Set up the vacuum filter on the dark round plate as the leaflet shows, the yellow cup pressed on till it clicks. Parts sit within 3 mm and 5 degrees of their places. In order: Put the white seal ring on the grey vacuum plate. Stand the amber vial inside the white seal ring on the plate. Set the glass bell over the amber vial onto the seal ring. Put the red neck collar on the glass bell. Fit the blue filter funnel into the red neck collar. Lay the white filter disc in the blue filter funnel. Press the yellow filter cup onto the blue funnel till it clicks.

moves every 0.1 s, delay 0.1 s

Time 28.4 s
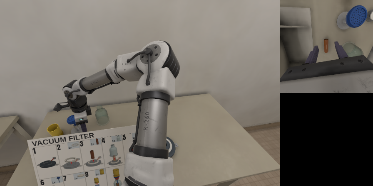C538 R429632344490599496458500591054e512534321

R500500500
hold
hold
R500507500501501498500e497507505
R499514500502502495500e493513509
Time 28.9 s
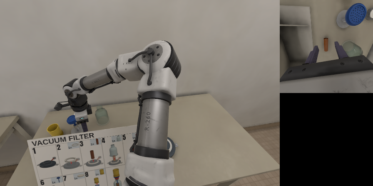C538 R430631345491600496458500591054e513534321

R499520499504504491500e485516512
R500521500505506487500e478515511
R501521500506507485500e473516511
R503521501506507484500e471518511
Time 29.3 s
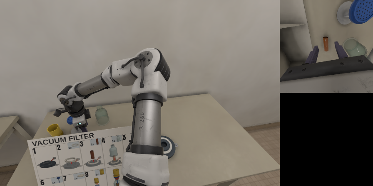C538 R430639344505600502464500593054e508540325

R504521500506507484500e472521511
R505520500506507484500e473523510
R505519499505506486500e478525509
R505518499504505488500e483525508
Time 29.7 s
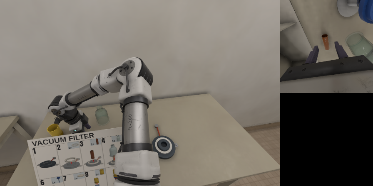C538 R431647345527596508473499596054e497548329

R505516499502504492500e488520506
R505512500501502495500e492511503
R503507500e496504501
R501502500500500499500e498501500
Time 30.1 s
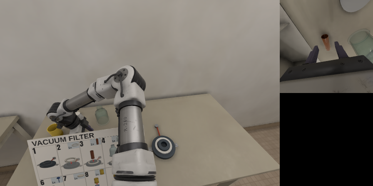C538 R433653344537593509477500597054e491556332

R500500500e500500500
Re500500500
hold
R502505500
R505514501
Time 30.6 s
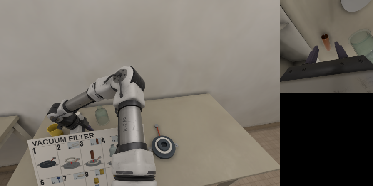C538 R433653344537592509477500597054e491556332

R507522502500500501500
R508524502
R508520501
R506515501
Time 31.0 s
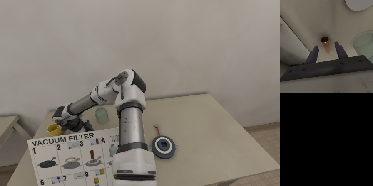C538 R436660345537593509477500597054e492560333

R504510501
hold
hold
R500500500
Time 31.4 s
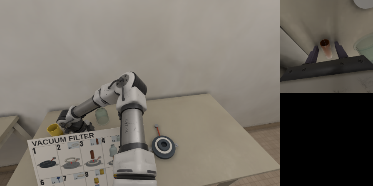C538 R438664345536593509477500597054e492562333

hold
R500500500500500500471
hold
hold
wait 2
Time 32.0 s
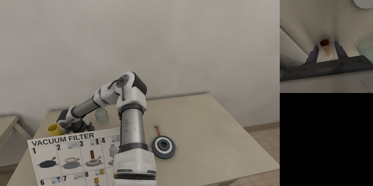C538 R438664345536593509477499597046e492562333

hold
hold
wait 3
R502492501499500501500
R505485503499500503500
